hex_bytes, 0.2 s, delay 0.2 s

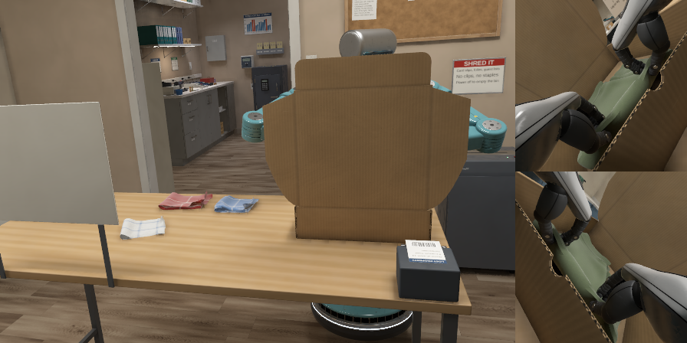R 255 490 1394, -4 99 -16, 2 -16 -99, 1, tips 21 40 123, 20 58 125, 4 55 124. L 403 489 1357, -4 99 -15, 48 15 86, 3, tips 16 -40 123, 22 -58 125, 5 -57 125. Base. Camera 536, -2 27 96, 100 7 0

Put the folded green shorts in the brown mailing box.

800800800800800800FFF800800800800800800800800800800800800800800800FFF800800800800800800800800800800800800
